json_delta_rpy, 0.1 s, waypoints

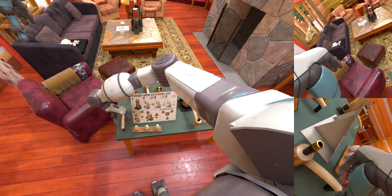R 517 -11 746, -41 15 -90, -32 -95 -1, 38, tips 21 29 153, 34 87 155, 9 88 154. L 687 166 1336, 0 0 -100, -100 0 0, 119, tips 22 14 152, 30 -130 154, 6 -130 154. Base. Camera 129 -31 1511, 54 -25 -81, -42 -91 0

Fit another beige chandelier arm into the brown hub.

{"right": {"position": {"x": -0.8, "y": -1.6, "z": -11.8}, "rotation": {"roll": -0.2, "pitch": -0.4, "yaw": -1.3}, "grip": 0.23, "thumb": {"thumb_x": 0.0, "thumb_y": 6.6, "thumb_z": 0.0}, "index": {"index_x": 0.0, "index_y": -6.6, "index_z": 0.0}, "middle": {"middle_x": 0.0, "middle_y": -6.6, "middle_z": 0.0}}, "left": {"position": {"x": 0.1, "y": 0.5, "z": 0.0}, "rotation": {"roll": 0.3, "pitch": -0.8, "yaw": 0.1}}, "base": {"forward": 0.3, "left": 0.6, "turn_left": 0.0}}
